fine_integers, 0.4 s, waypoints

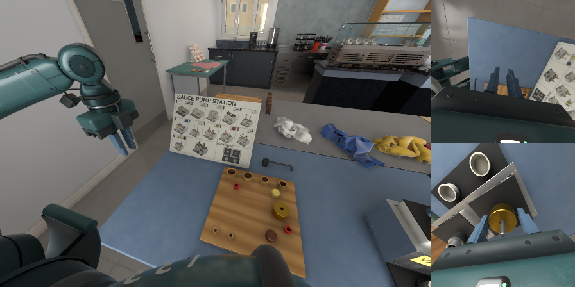R 426 -469 166, 0 0 -100, 37 93 0, 61. L 327 352 260, 0 0 -100, 100 -4 0, 17. Base. Camera 111 26 521, 74 24 -63, 30 -95 0
42571,-46883,16599,-5923,-30838,-35,6063,32692,35223,26037,22625,21772,-30,1745,0,0,0

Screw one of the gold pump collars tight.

42506,-46863,16584,-5168,-30979,-42,5563,32622,35225,26048,22628,21773,-30,1745,0,32,0
